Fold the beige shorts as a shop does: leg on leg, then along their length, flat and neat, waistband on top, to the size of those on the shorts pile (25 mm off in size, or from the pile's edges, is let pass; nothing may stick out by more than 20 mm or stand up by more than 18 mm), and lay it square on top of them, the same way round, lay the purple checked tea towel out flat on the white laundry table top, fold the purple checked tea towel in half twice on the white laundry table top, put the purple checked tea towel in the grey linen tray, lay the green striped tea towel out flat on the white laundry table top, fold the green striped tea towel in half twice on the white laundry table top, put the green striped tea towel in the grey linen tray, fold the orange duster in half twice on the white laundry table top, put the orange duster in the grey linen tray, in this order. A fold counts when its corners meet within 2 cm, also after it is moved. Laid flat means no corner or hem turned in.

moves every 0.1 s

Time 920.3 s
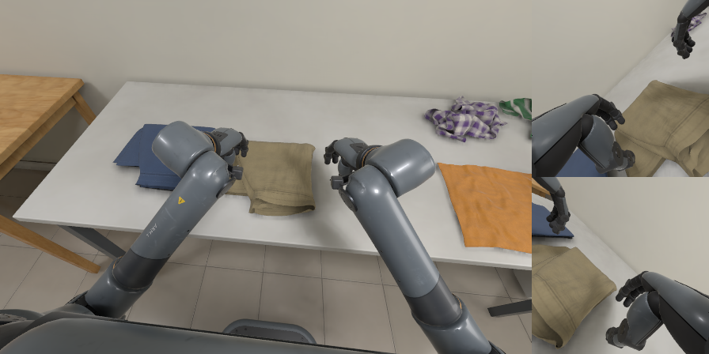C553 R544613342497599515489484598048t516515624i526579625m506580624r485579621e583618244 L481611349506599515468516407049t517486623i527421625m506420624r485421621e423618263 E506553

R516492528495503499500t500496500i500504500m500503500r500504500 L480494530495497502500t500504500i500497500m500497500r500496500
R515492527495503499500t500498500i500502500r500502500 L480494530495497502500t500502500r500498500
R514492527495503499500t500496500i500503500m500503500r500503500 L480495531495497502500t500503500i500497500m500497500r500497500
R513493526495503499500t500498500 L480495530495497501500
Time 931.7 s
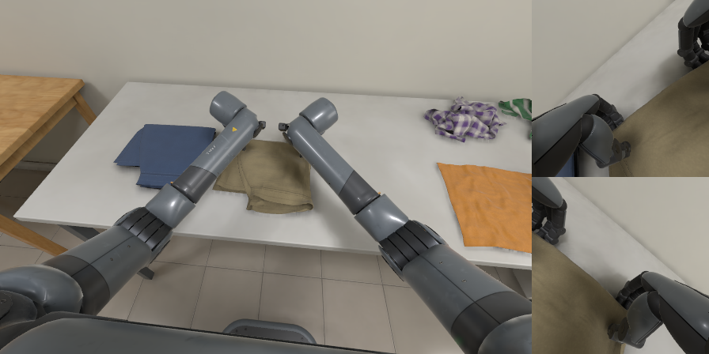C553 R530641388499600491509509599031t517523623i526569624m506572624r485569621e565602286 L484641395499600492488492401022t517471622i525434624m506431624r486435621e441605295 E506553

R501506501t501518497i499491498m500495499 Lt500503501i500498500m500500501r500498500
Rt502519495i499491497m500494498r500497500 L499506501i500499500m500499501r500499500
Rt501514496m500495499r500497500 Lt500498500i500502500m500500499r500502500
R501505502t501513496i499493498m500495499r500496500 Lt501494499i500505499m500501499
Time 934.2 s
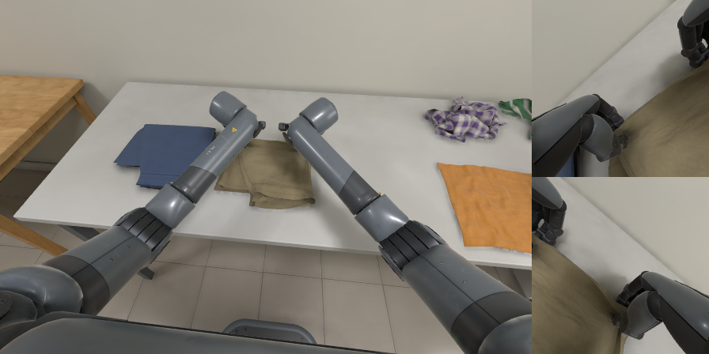C553 R530641388499600492509508599004t518538622i525559624m506560624r487557622e565602286 L484640395499600492487492401005t517459621i525438625m506437624r486442621e441605295 E506553

R501501500 L499501500
R501494500 L499495499i499518494
R501486500m500492497r500497499 L498486498r500502500
R500477500501500499500t503522490 L498478497t503480491m500508497
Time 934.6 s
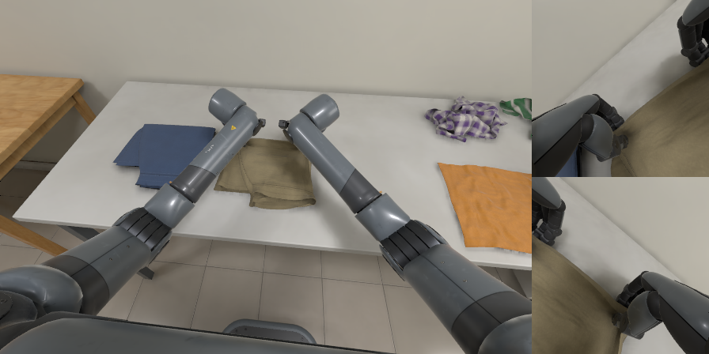C553 R530638387499600491509509599003t517539622i525558624m506559624r487556622e566601285 L484638393499600491488491401005t517460621i525439625m506438624r487443621e440605294 E506553

R500473499 L499474496501500500500t503479491
R501473498501500500500 L500475495m500508497
R500475497501500500500 L500476495501500500500i499517493r500501500
R500475497 L499475495t503478490
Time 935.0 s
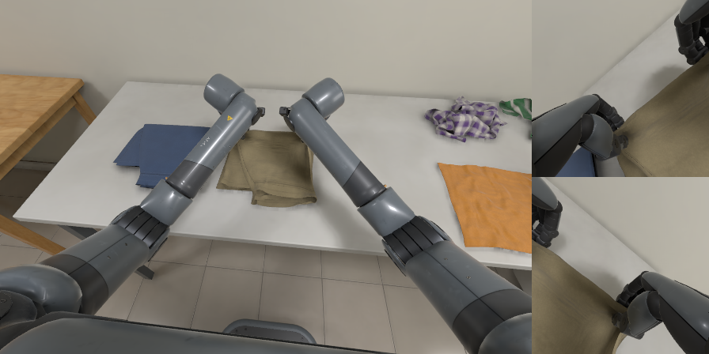C553 R530627387499600493509507599003t518539622i525558624m506559624r487556622e567600287 L483627391499600493487493401004t517460622i525439625m506438624r487444621e440604295 E506553

R500474495501500500500 L499475494501500500500i499518493m500508497
R499474492 L499475492r500501500
R499475490501500499500 L499475491501500500500
R499476490501500499500 L499475491
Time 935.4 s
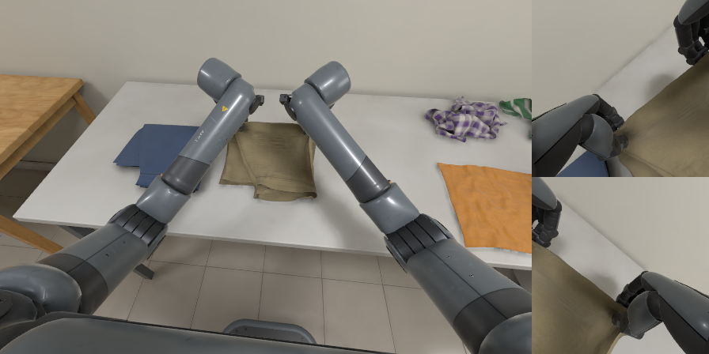C553 R530616384500600494509506599003t518539622i525558624m506559624r487556622e567599288 L483616388499600495487494401004t517460622i525440625m506439624r487444621e439603296 E506553

R499477490501500500500 L499476491501500500500
R499476489501500500500 L499477490
R499477488501500500500 L499478489501500500500
R499478487 L499477488
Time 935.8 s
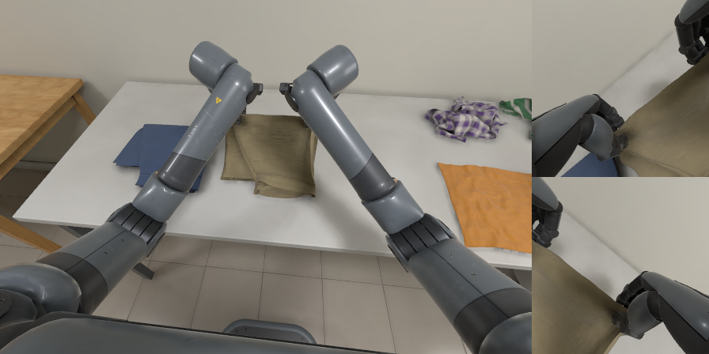C553 R529605379500600497509503600003t518539622i525558624m506559624r487556622e568599288 L482605384499600496487496401004t517460622i525440625m506439624r487445621e438603296 E506553

R499479486501500500500 L499478486501500500500
R498479485t503523490 L499479485
R498480483e504498501 L498480484501500500500
R498480483501500500500i499485494e503498501 L498480483
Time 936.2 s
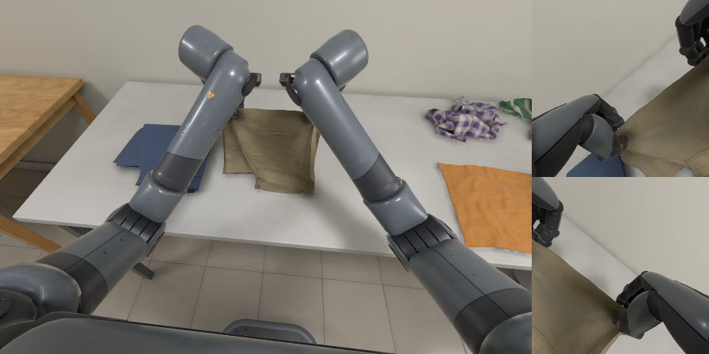C553 R529597373500600498509502600003t518539622i525558624m506559624r487556622e569599288 L482597378499600498487498401004t517460622i525440625m506439624r487445621e438603296 E506553

R498480483 L498480483501500500500
R498479483 L499479483
R498479484500500499500 L499479484
R498479485m500492497 L499479486500500500500
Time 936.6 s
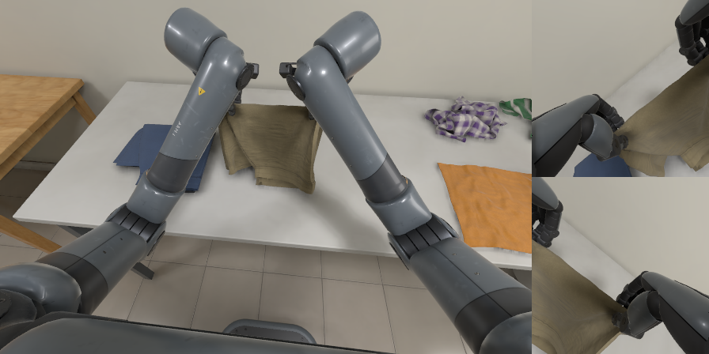C553 R528587365500600499509501600003t518539622i525558624m506559624r487556622e568598288 L481587370500600499487499401004t517460622i525440625m506439624r487445621e439602297 E506553

R499478486 L499478486
R499478487 L499478486e497492508
R499480488500500500500e511488508 L499480488500500500500e481485511
R498482490i499484494e530477510 L499482491e468479512
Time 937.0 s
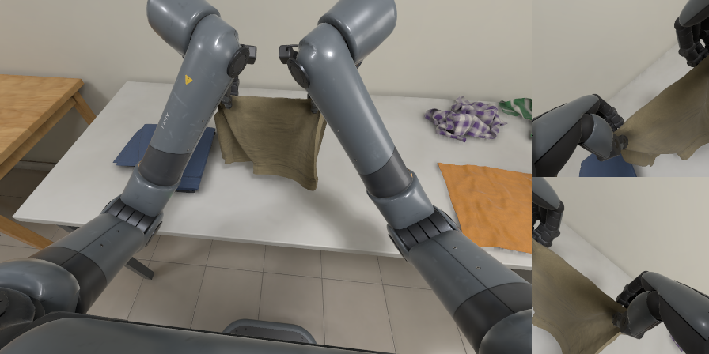C553 R527578359500600500509500600003t518539622i525558624m506559624r487556622e569594291 L480578364500600500487500401004t517460622i525440625m506439624r487445621e436598300 E506553

R499486493e529477508 L499486493e472480509
R500491495e518484505 L499491495e482486505
R500495497r500497499e509493502 L499495498e491493503
L500498499
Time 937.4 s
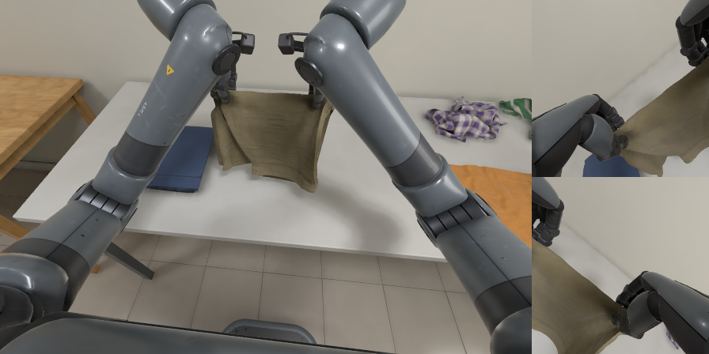C553 R527574357500600499510500600003t517538622i524558624m506559624r487555622e578587294 L480574362500600499487499401004t517460622i525440625m506439624r487445621e427592303 E506553

hold
hold
hold
hold
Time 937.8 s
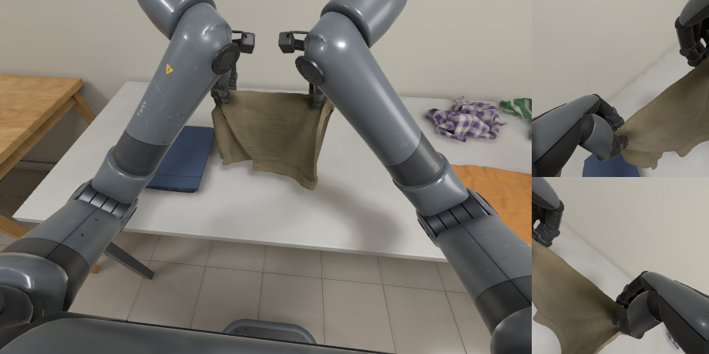C553 R527574357500600499510501600003t518538622i524558624m506559624r487555621e578587294 L480574362500600499487499401004t517460622i525440625m506439624r487445621e427592303 E506553

hold
hold
hold
hold
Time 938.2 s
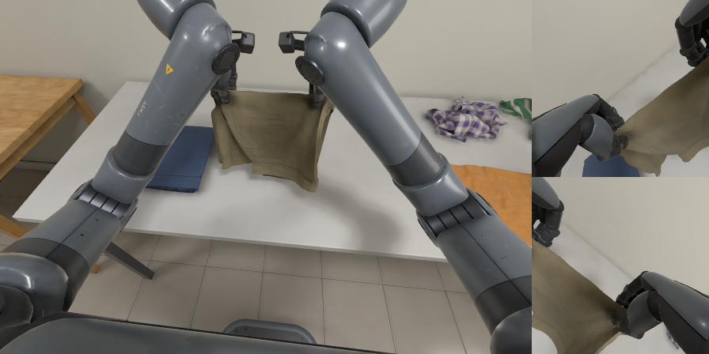C553 R527574357500600499509501600003t518538622i524558624m506559624r487555621e578587294 L480574362500600499487499401004t517460622i525440625m506439624r487445621e427592303 E506553

hold
hold
hold
hold
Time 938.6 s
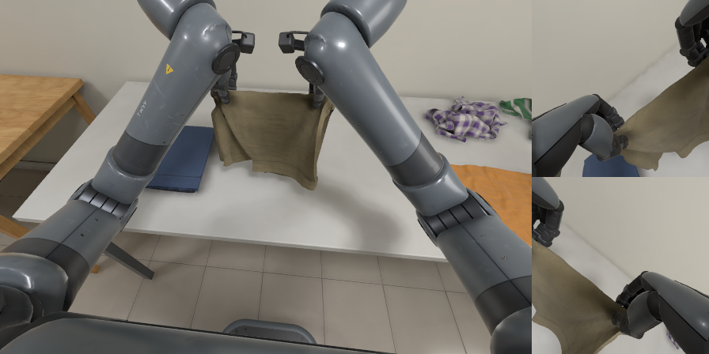C553 R527574357500600499509501600003t518538622i524558624m506559624r487555621e578587294 L480574362500600499487499401004t517460622i525440625m506439624r487445621e427592303 E506553

Rm500492497
hold
hold
Rt503524490
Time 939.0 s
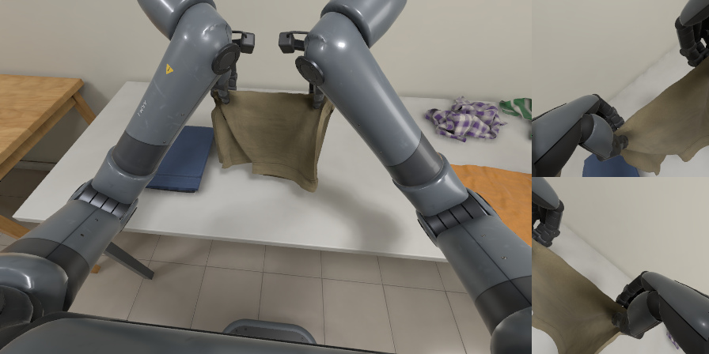C553 R527574357500600499509501600003t518538622i524558624m506558624r487555621e578587294 L480574362500600499487499401004t517460622i525440625m506439624r487445621e427592303 E506553

hold
hold
Rt503525489i499484494
hold
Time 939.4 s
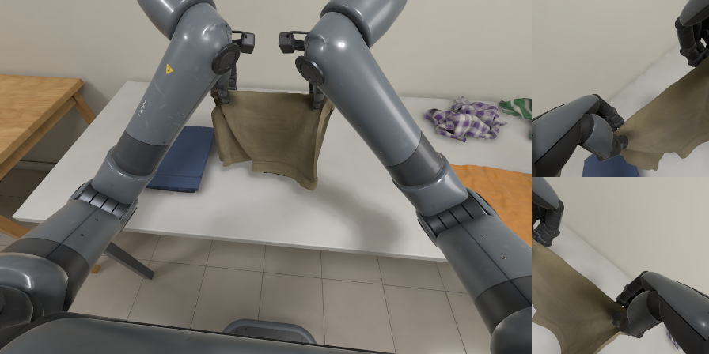C553 R527574357500600499509501600003t518538622i524558624m506558624r487555621e578587294 L480574362500600499487499401004t517460622i525440625m506439624r487445621e427592303 E506553

Ri499483494 B500500501
Rm500491496r500497499 B502500507
B505500520
R499500500i499483493 Le496498500 B510500536
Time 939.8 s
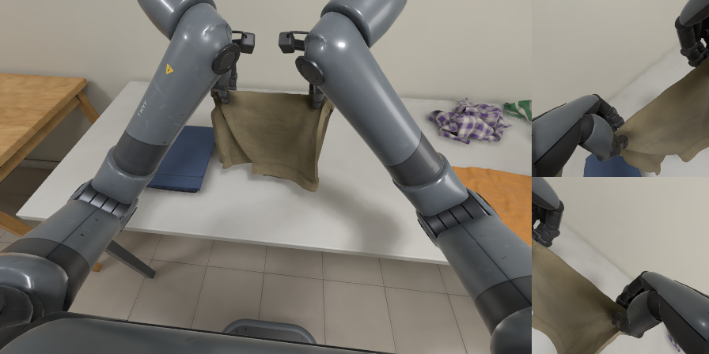C553 R527574357500600500509500600003t517538623i524557625m506558624r487554621e578587294 L480574362499600499487499401004t517460622i525440625m506439624r487445621e426592304 E506553

L497500501 B514501549
R497500502 B517501559
R497500501500499500500 B518501565
L499500500500499500500 B520501570
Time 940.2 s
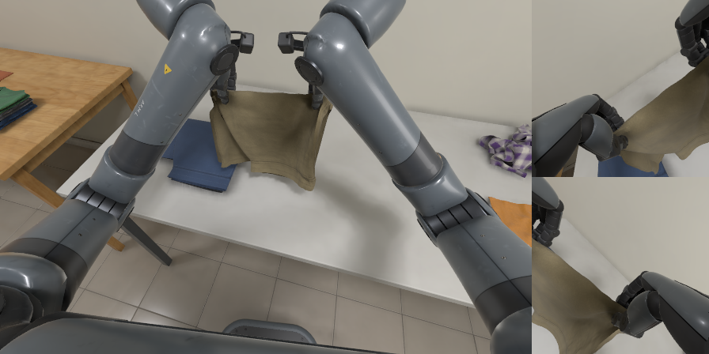C553 R527574357500600499509501600003t518538623i524557625m506558624r487554621e576587297 L480574362500600499487499401004t516460622i525440625m506439624r487445621e424591302 E506553

L499499499 B521502573
Rr500497500 B521502573
B519501568
B517501559
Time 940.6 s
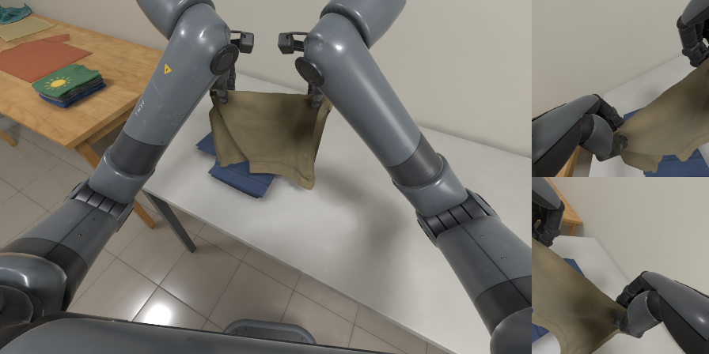C553 R527574357500600499509501600003t518538623i524557625m506558624r487553622e578587293 L479574362500600499488499401004t516460622i525440625m506439624r487445621e426591303 E506553

B515501551
L502498498r500501500 B512501540
R502499499 L502499499m500509497 B508501526
B503500512
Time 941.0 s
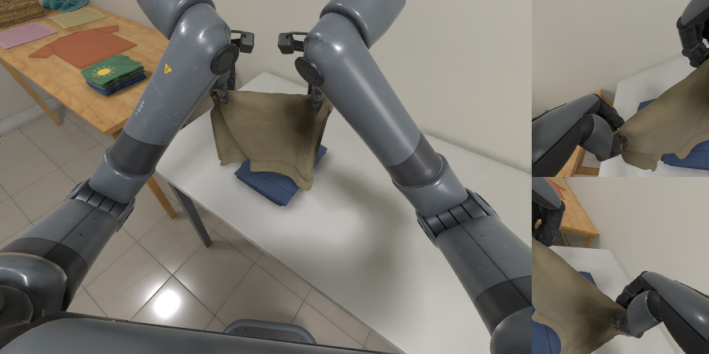C553 R527574357500600499509501600003t518538623i524557625m506558624r487553622e578587293 L480574362500600499488499401004t516460622i525440625m506439624r487445622e426591303 E506553

R503499498 L503499498
Lt505477490
hold
Lr500502499
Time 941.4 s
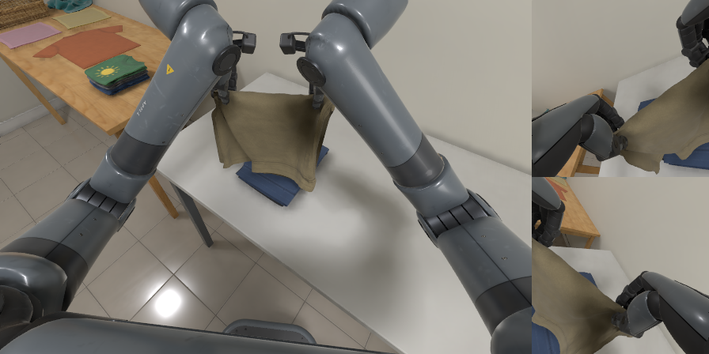C553 R527574357500600500509500600003t518538623i524557625m506558624r487553622e578587294 L480574362499600499488499401004t516460622i525441625m506439625r487445622e426592304 E506553

Li499517493
L499499500m500509496
hold
hold
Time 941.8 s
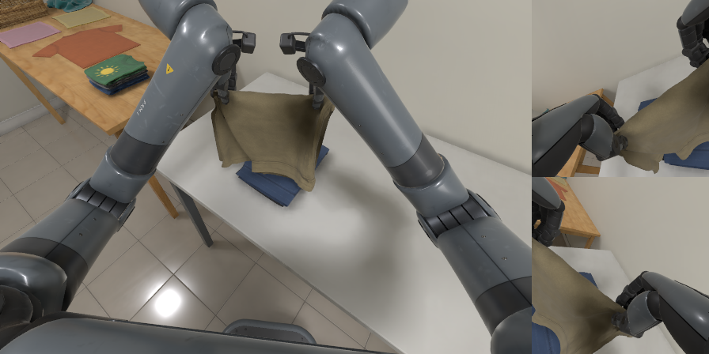C553 R527574357500600500509500600003t518538623i524557625m506558624r487553622e578587293 L480574362500600499488499401004t516461622i525441625m506439625r487445621e426591303 E506553

hold
hold
hold
hold
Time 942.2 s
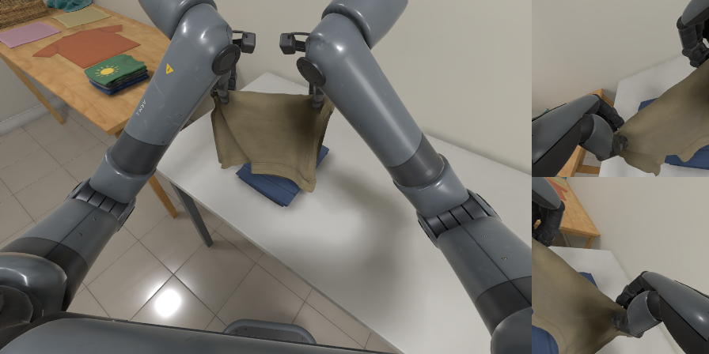C553 R527574357500600500509500600003t518538623i524557625m506558624r487553622e578587293 L480574362500600499488499401004t516461622i525441625m506439625r487445621e426591303 E506553

hold
hold
hold
hold
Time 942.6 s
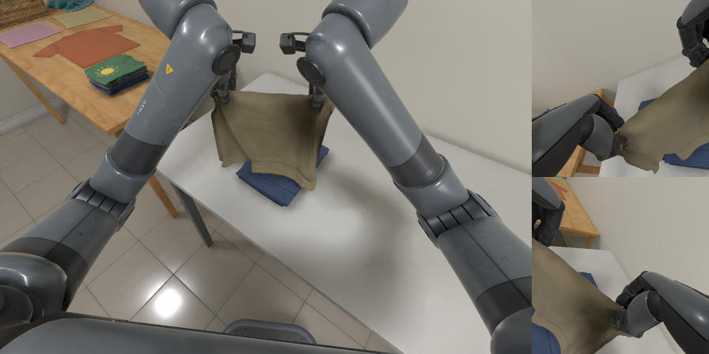C553 R527574357500600500509500600003t518538623i524557625m506558624r487553622e578587293 L480574362500600499488499401004t516461622i525441625m506439625r487445621e426591303 E506553

hold
hold
hold
hold
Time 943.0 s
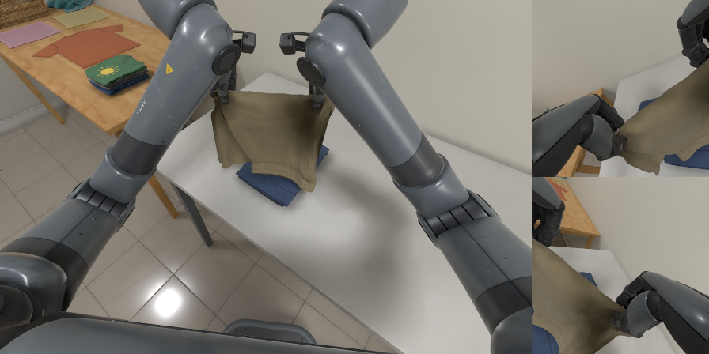C553 R527574357500600500509500600003t518538623i524557625m506558624r487553622e578587293 L480574362500600499488499401004t516461622i525441625m506439625r487445621e426591303 E506553

hold
hold
hold
hold
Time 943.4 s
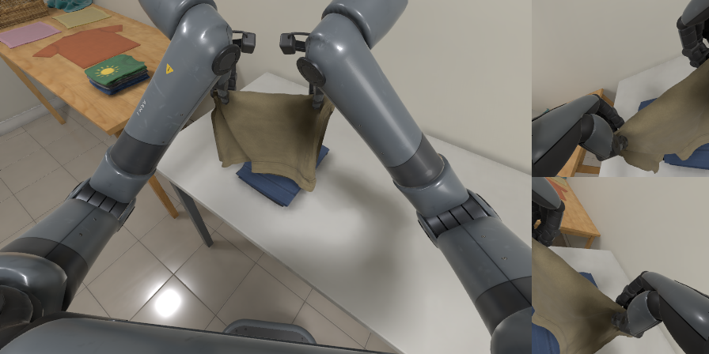C553 R527574357500600500509500600003t518538623i524557625m506558624r487553622e578587293 L480574362500600499488499401004t516461622i525441625m506439625r487445621e426591303 E506553

hold
hold
hold
hold
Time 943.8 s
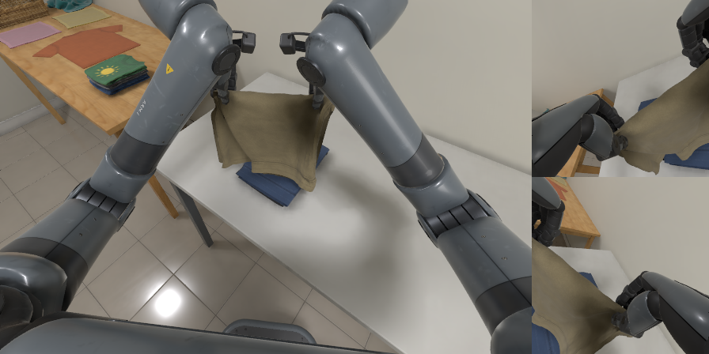C553 R527574357500600500509500600003t518538623i524557625m506558624r487553622e578587293 L480574362500600499488499401004t516461622i525441625m506439625r487445621e426591303 E506553

hold
hold
hold
hold
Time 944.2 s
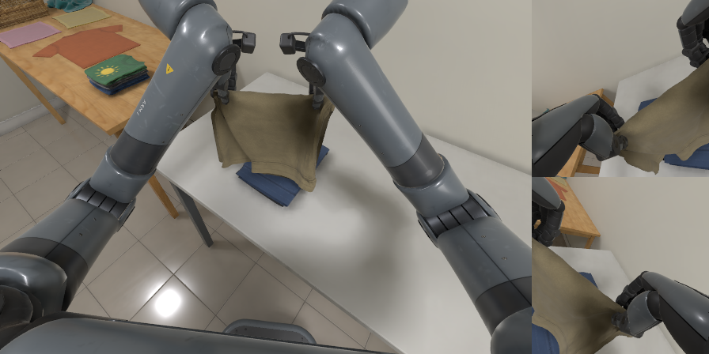C553 R527574357500600500509500600003t518538623i524557625m506558624r487553622e578587293 L480574362500600499488499401004t516461622i525441625m506439625r487445621e426591303 E506553

hold
hold
R497499496500502500500e506494502 L498499499500502500500
R493499492500504500500e513486503 L495499499500504500500e488497498
R489498488500506500500e519475506 L493499498500507500500e480493496
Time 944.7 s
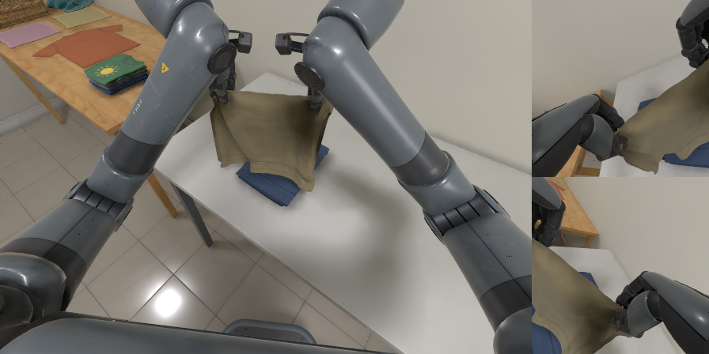C553 R526574356500600500512500599003t518538623i524557625m506558624r487553622e581584294 L479574362499600499485499401004t516461622i525441625m506439625r487446621e424591303 E506553

R485498484500509500500e522466507 L490499497500509500500t504476489e476492495
R484498482500510500500e519462508 L490498497500509500500e476492494
R485498483500509500500e513461508 L490498498500509499500e476491493
R485498484499509501500e508461508 L490499498500509499500e476491492
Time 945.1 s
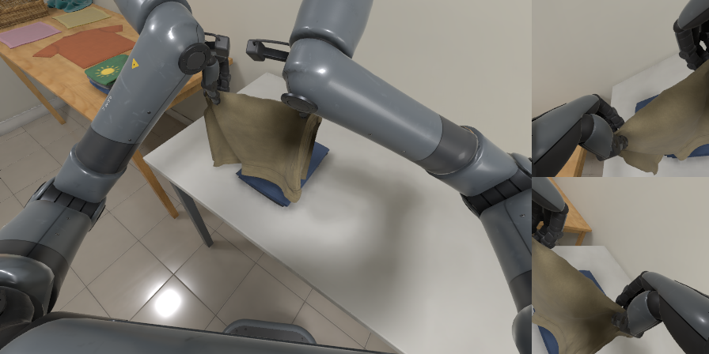C553 R519574349501600500525500597003t518538623i524557625m506558624r487553622e589569297 L475574361500600499472499404004t516460622i525441625m506439625r487446621e414587301 E506553

R485499484499509501500e504461508 L490499497500510500500e477490492
R485498483500509500500e500461507 L490498497501510500500e480490492
R485498483500510500500e495463507 L490498498500509500500t504476489e485494492
R485498483500510501500e492464506 L491499498500509499500e491499493
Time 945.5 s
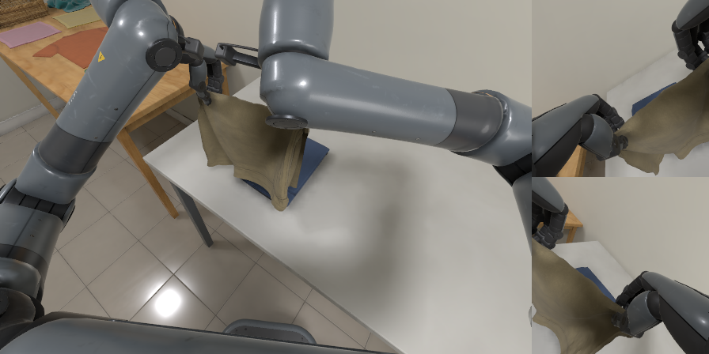C553 R512573341500600500539500592003t518538623i524557625m506558624r487553622e589552301 L471573360499600500458499409004t516461622i525441625m506439625r487446621e405584297 E506553

R485499483499509501500e491467505 L491499498500509499500
R485498483499509500500e487469505 L490499497500510500500
R485498484500509500500e484469504 L490499497500510500500
R487498485500508500500e484475503 L491499498500508500500
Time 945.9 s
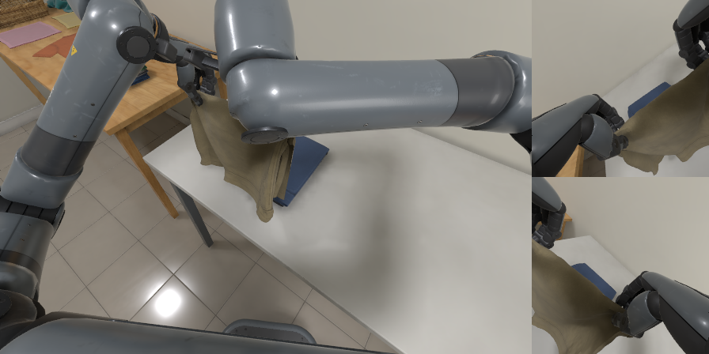C553 R506573334500600500552500586003t517538623i524557625m506558624r487553622e583537303 L467573359500600500445500416004t517461622i525441625m506440625r487446621e402584294 E506553

R489499487500507500500e486479502 L493499498500507500500
R492499490499506500500e489483501 L495499499500505500500
R494499493499504500500e492490501 L497499499500504500500
Re496497501 L498499499
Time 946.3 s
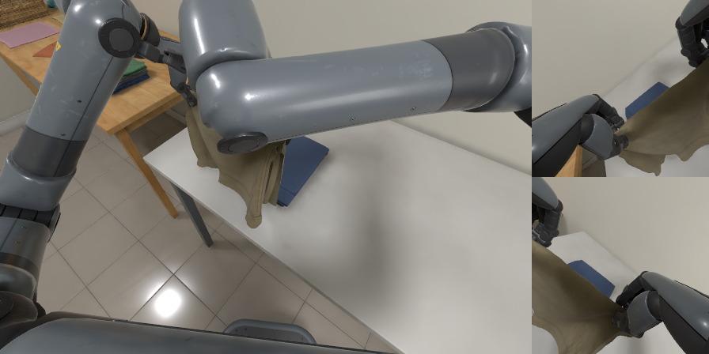C553 R502573330500600500559500581003t517538623i524557625m506558624r487553622e578530304 L464573359500600500438500421004t517461622i525441625m506440625r487446621e401585293 E506553

hold
hold
hold
hold
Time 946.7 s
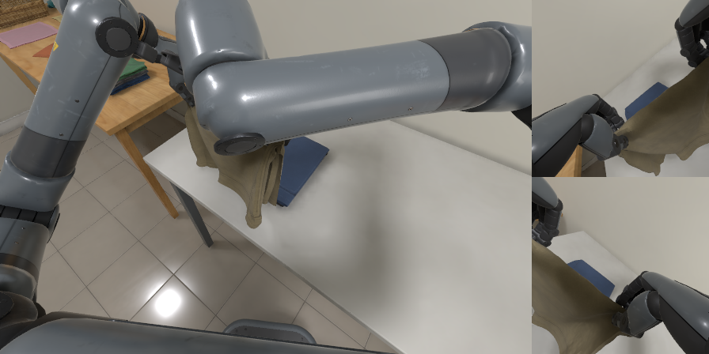C553 R502573330500600500559500581003t517538623i524557625m506558624r487553622e578530304 L464573359500600500438500422004t517460622i525441625m506440625r487446621e401585292 E506553

R500504500e501497499 L500505500
R500510500e502494498 L501511500
R501516501e501494498 L502517501
R503520502500500501500e503493497 L503520503
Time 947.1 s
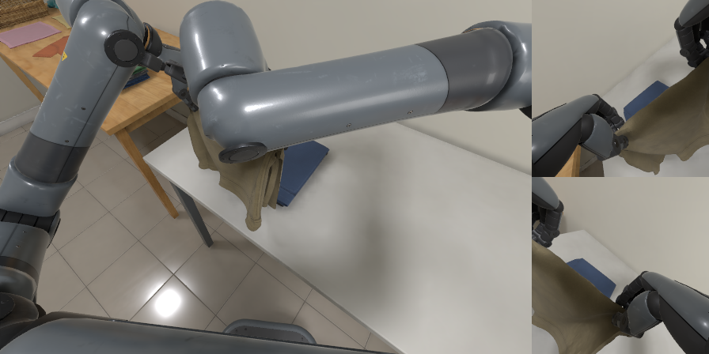C553 R502577330500600500559500581003t517538623i524557625m506558624r487553622e578529303 L464578359500600500438500422004t517460622i525441625m506440625r487446621e401587291 E506553

R504521504e503491496 L503521504500500501500
R505519505e502490496 L504520505
R506517507e502490496 L506518508
R507515510e504497498 L508516510
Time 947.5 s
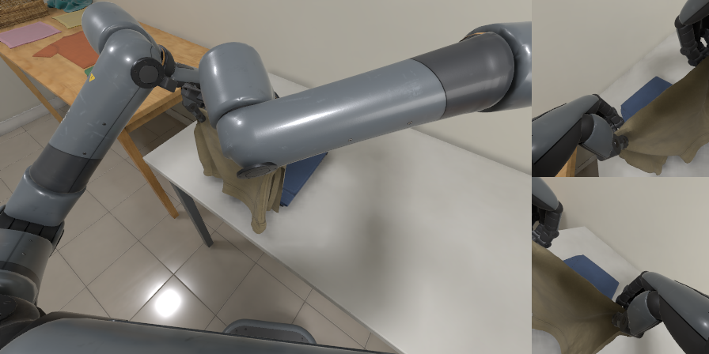C553 R504586332500600500559500581003t517538623i524557625m506558624r487553622e579524301 L466587362499600500438500422004t517461622i525441625m506440625r487446621e401590289 E506553

R510515513 L510515512
R513514515 L512514515
R514513516 L513513516
R513512516 L512512516
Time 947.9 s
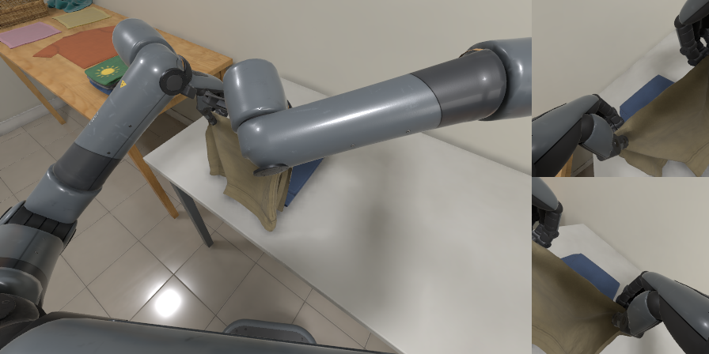C553 R509593339500600500559501581003t517538623i524557625m506558624r487553622e583527301 L471593368499600500438499422004t517461622i525441625m506440625r487446621e405591291 E506553

R512511515 L511510516500500500500
R512510515 L512510516
R512510516499500501500 L512510516500500501500
R512510516 L512510516499500501500
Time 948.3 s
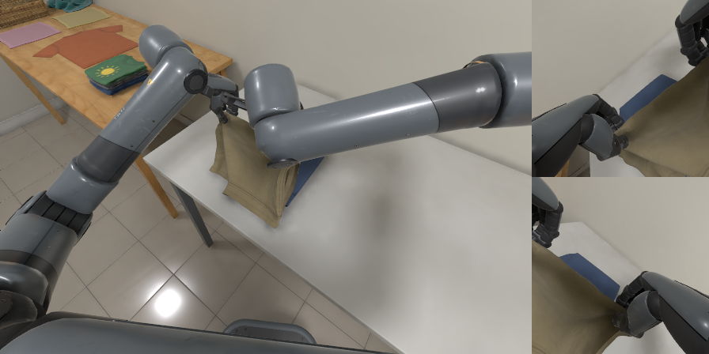C553 R514597345499600499559501581003t517538623i524557625m506558624r487553622e586531300 L476598374499600499438499422004t517461622i525441625m506440624r487446621e410590296 E506553

R513508517 L513509516
R513507516500500501500 L513507516500500500500
R512507515499500501500 L511506515500500501500
R511505513 L510505513
